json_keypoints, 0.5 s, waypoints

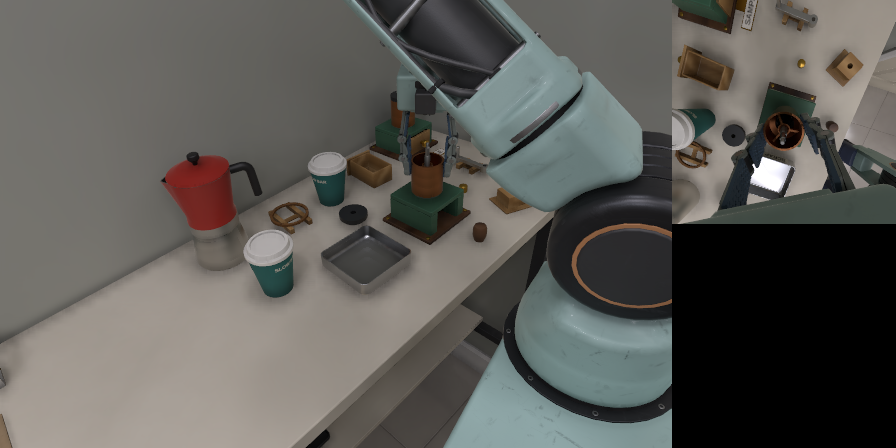R 365 -325 124, 4 -9 -99, -93 -37 -1, 58. Base. Camera 29 334 543, 53 -61 -59, -80 -60 -10
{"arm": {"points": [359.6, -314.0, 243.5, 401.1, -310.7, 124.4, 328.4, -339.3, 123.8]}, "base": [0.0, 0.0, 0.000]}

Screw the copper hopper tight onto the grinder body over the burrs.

{"arm": {"points": [360.5, -315.6, 242.1, 407.3, -306.0, 122.8, 323.7, -345.3, 122.6]}}
